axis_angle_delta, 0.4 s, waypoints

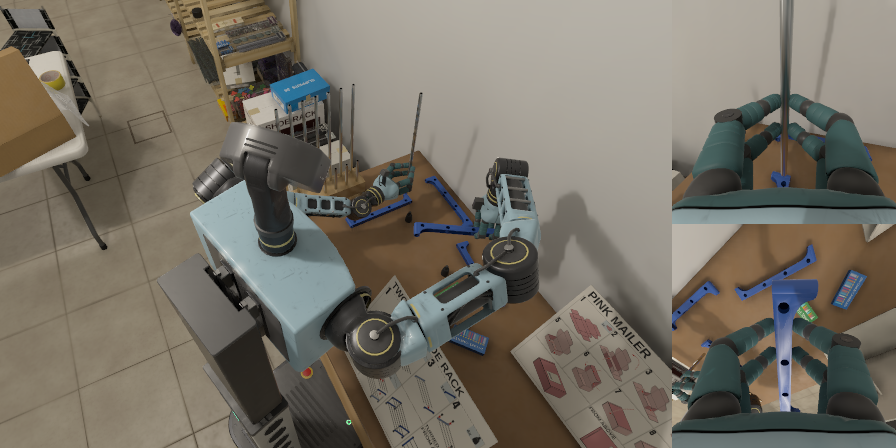R 587 -138 269, -1 0 -100, -75 -67 0, 14, tips 19 -15 131, 19 15 131, -19 15 131, -19 -15 131. L 666 196 170, 100 1 1, 1 -100 0, 4, tips 19 11 131, 19 -9 130, -19 -9 131, -19 11 130. Base. Camera -171 -421 1273, 39 45 -81, 75 -66 -1

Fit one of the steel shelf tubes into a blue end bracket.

right position: 0.0 0.0 0.0; gripper: 0.0; thumb: 0.0 0.4 -0.1; index: 0.0 -0.9 -0.4; middle: 0.0 -0.7 -0.2; ring: 0.0 0.9 -0.3
left position: 0.6 -0.2 -0.1; rotation: 0.14 0.98 -0.14 0.4; gripper: 0.0; thumb: 0.0 -1.2 -0.5; index: 0.0 1.8 -0.9; middle: 0.0 1.9 -1.0; ring: 0.0 -1.6 -0.8
base: 0.0 0.0 0.0
